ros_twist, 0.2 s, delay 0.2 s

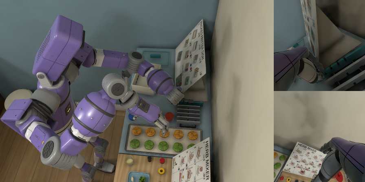R 521 -87 509, 0 0 -100, 100 0 0, 96, tips 15 -12 123, 21 106 124, 4 106 125, -13 107 122. L 520 335 50, 0 0 -100, 23 -97 0, 0, tips 15 -39 125, 23 -52 125, 6 -55 125, -10 -41 57. Base. Camera 717 -549 1395, -27 53 -81, 93 35 -8

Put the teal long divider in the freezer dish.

right_twist: {linear: {x: 0.000, y: 0.000, z: 0.000}, angular: {x: 0.00, y: 0.00, z: 0.00}}
right_gripper: {position: 0.096}
right_thumb: {thumb_x: 0.000, thumb_y: 0.000, thumb_z: 0.000}
right_index: {index_x: 0.000, index_y: 0.000, index_z: 0.000}
right_middle: {middle_x: 0.000, middle_y: 0.000, middle_z: 0.000}
right_ring: {ring_x: 0.000, ring_y: 0.000, ring_z: 0.000}
left_twist: {linear: {x: -0.075, y: 0.059, z: 0.114}, angular: {x: -0.04, y: 0.00, z: -0.80}}
left_gripper: {position: 0.000}
left_thumb: {thumb_x: 0.000, thumb_y: 0.000, thumb_z: 0.000}
left_index: {index_x: 0.000, index_y: 0.000, index_z: 0.000}
left_middle: {middle_x: 0.000, middle_y: 0.000, middle_z: 0.000}
left_ring: {ring_x: 0.000, ring_y: 0.000, ring_z: 0.000}
cmd_vel: {linear: {x: 0.000, y: 0.000}, angular: {z: 0.00}}
